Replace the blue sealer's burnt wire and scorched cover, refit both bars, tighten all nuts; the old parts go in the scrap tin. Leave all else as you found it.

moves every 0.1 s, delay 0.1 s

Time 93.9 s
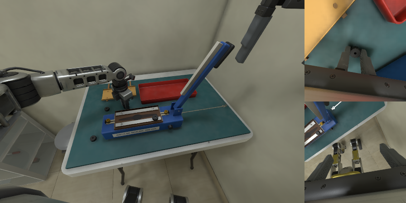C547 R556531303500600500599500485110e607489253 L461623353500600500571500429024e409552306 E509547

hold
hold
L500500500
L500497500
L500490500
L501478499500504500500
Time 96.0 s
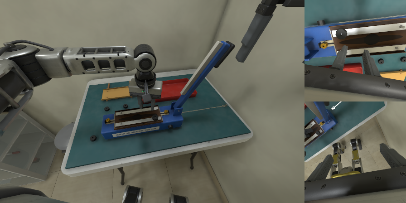C547 R556531303500600500599500485110e607489253 L495597326500600500406500533037e424539314 E509547

L518500484500540500500
L513500489500529499500
L507500493500518499500
L503500496500508500500
L501500499500503500500
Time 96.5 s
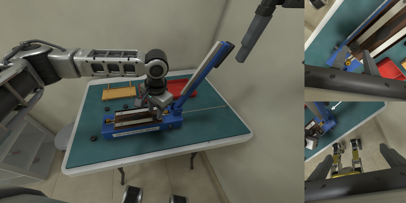C547 R556531303500600500599500485110e607489253 L501597321500600500432500573037e429539315 E509547

hold
L500500500
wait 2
L500507500499500500496
L500514500499501500500
L500515500
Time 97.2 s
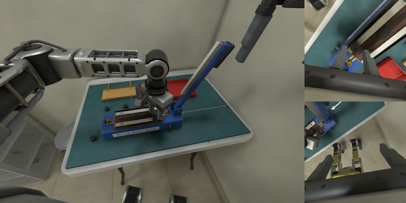C547 R556531303500600500599500485110e607489253 L501599321500600499433501574033e429541315 E509547

L500511500
L500507500
hold
hold
hold
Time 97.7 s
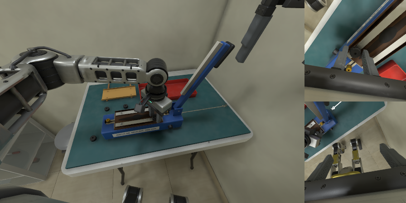C547 R556531303500600500599500485110e607489253 L501603321500600499433501575033e429543315 E509547

L500499500500500500467
hold
hold
hold
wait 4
L500500500500487500500
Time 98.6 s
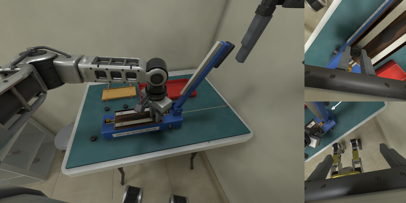C547 R556531303500600500599500485110e607489253 L501603321500600499433501575023e429543315 E509547

L500500500500465501500e500500500
L500500500500448501500
L500500500500443501500
L500500500500442501500
L500500500500442501500e501502500
